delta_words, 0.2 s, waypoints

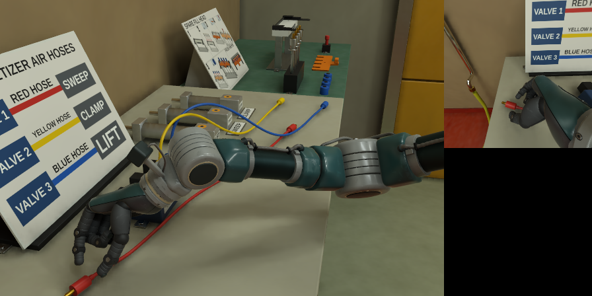R -199 441 566, -33 79 -51, -84 0 55, 19, tips 14 23 124, 15 70 126, 6 44 74, -10 40 66, -22 39 59. Base. Camera 1332, 0 41 91, 100 1 0

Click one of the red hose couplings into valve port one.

R left 4 down 8 near 4 tipaway 0 close 1t500500500i500499500r500500499l500500500 B500500500
